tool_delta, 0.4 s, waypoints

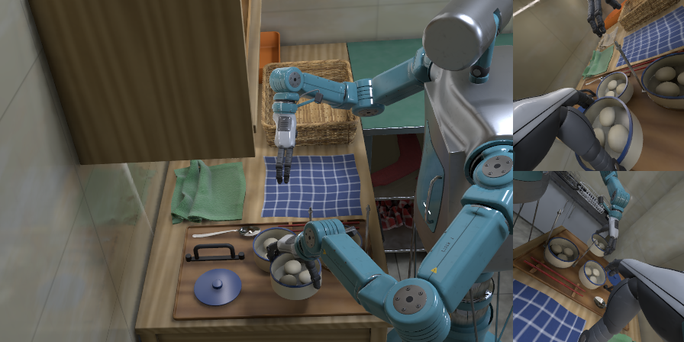R 9 1048 1316, 0 100 0, -20 0 -98, 96, tips 15 -33 109, 21 126 110, 4 126 112. L 8 1115 999, 0 100 0, 70 0 -72, 96, tips 16 19 119, 22 -112 121, 4 -110 123. Base. Camera 1221, -5 63 78, 100 7 0

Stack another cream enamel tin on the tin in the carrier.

R500500500500500500500t500500500i500501500m500501500 L529532489500500532500t499477505i498524506m501512501 B500500500
